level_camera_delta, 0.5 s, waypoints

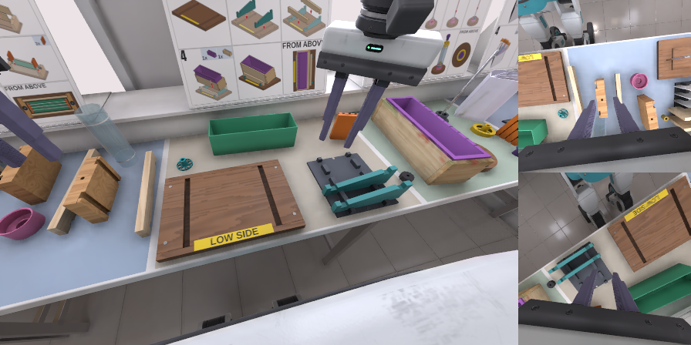R 150 222 278, 0 100 1, -89 -1 46, 36. L -377 211 215, 0 100 -1, -96 0 -27, 42. Base. Head -13 50. Camera 379, 0 77 64, 100 0 0

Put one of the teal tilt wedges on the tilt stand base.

R560520490499570500499 L470524508501499501499 B500500500 E501500
